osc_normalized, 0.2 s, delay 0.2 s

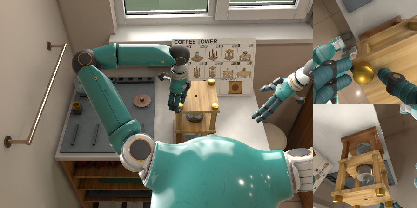R 328 -171 1133, 14 53 -84, -97 24 0, 126, tips 0 -75 146, 12 74 147, -12 74 147. L 321 127 1107, -2 -3 -100, 92 -40 -1, 33, tips 0 26 146, 12 -25 147, -12 -25 146. Base. Camera -471 95 1971, 67 10 -74, 11 -99 -4

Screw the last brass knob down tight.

[0.000, 0.000, 0.000, 0.000, 0.000, 0.000, -1.00, 0.000, 0.000, 0.000, 0.000, 0.000, 0.000, 0.000, 0.000, 0.000, -0.008, 0.008, 0.001, 0.000, -0.002, 0.718, 0.47, 0.000, 0.000, 0.000, 0.000, 0.000, 0.000, 0.000, 0.000, 0.000, 0.000, 0.000, 0.000]
